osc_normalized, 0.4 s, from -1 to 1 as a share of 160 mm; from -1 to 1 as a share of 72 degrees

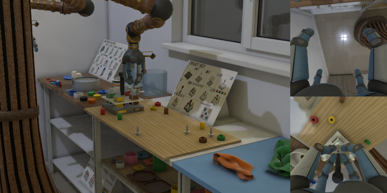R 549 -10 179, 0 0 -100, -100 1 0, 25, tips 0 -22 179, 22 0 179, 0 22 179, -22 0 179. L 111 655 309, 0 0 -100, 66 -75 0, 195, tips 0 110 179, 110 0 179, 0 -110 179, -110 0 179. Base. Camera -548 -2062 698, 48 84 -25, 87 -49 0

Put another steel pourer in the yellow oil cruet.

[-0.196, -0.411, 0.048, 0.000, 0.000, 0.000, 0.75, 0.000, 0.000, 0.000, 0.000, 0.000, 0.000, 0.000, 0.000, 0.000, 0.000, 0.000, 0.000, 0.000, -0.002, 0.001, 0.000, 0.000, 0.000, -1.00, 0.000, 0.000, 0.000, 0.000, 0.000, 0.000, 0.000, 0.000, 0.000, 0.000, 0.000, 0.000, 0.000, 0.000, 0.000]
